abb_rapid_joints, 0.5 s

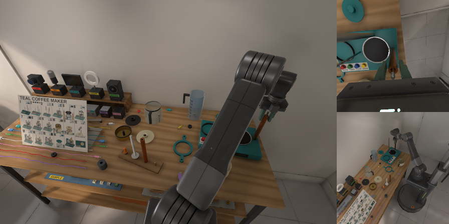R joints 30 58 48 0 75 -25, 609 -394 211, 0 0 -100, -9 -100 0, 32. Torso joints 529. Base. Camera -83 11 780, 76 12 -64, 15 -99 0
MoveAbsJ [30.1,57.8,47.8,-0.1,74.5,-25.0], vmax, fine, tool0;
g_MoveTo 32.5;
Set_torso [528.8];
Set_base [0.0,0.0,0.0];

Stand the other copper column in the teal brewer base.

MoveAbsJ [30.0,57.6,48.0,-0.1,74.5,-25.0], vmax, fine, tool0;
Set_base [0.0,0.1,0.0];
